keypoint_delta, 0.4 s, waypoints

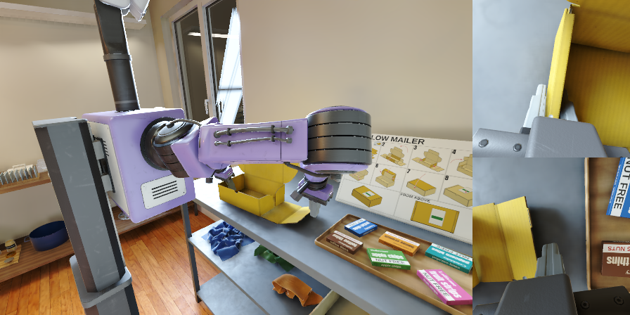R 235 410 692, 9 95 28, 70 14 -70, 0. L -59 439 1003, 29 92 26, 68 -1 -73, 17. Base. Camera 469, -2 27 96, 100 8 0

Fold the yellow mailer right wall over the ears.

R532522550490501500493501503 L503511495495497524496496510 B500500500
